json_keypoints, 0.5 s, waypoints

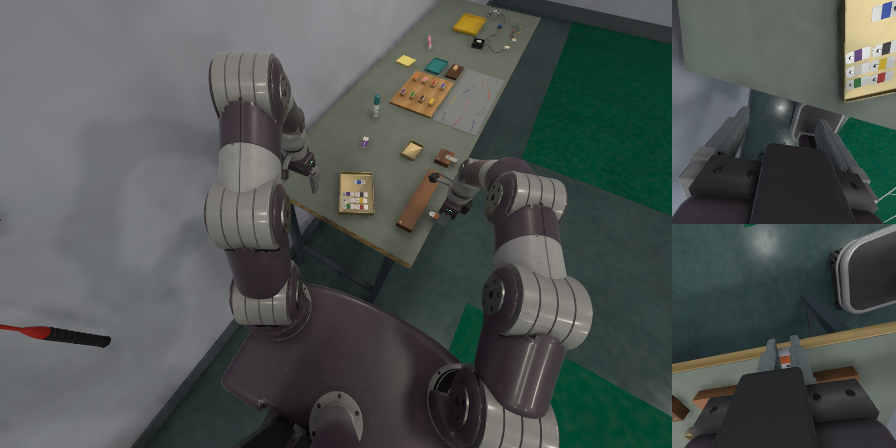R 564 -85 18, 0 0 -100, -99 14 0, 19. L 418 362 118, 0 0 -100, 0 -100 0, 94. Camera 4 31 745, 45 23 -86, 45 -89 0
{"right": {"points": [563.4, -85.4, 137.8, 583.2, -88.1, 17.9, 544.2, -82.5, 17.8]}, "left": {"points": [418.8, 362.1, 237.8, 418.5, 304.9, 117.9, 418.5, 418.9, 117.7]}}

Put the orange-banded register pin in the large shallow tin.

{"right": {"points": [556.6, -11.3, 182.9, 583.3, -8.4, 64.6, 548.3, -9.2, 61.9]}, "left": {"points": [418.2, 362.1, 238.0, 418.1, 305.0, 118.1, 418.1, 419.0, 117.9]}}
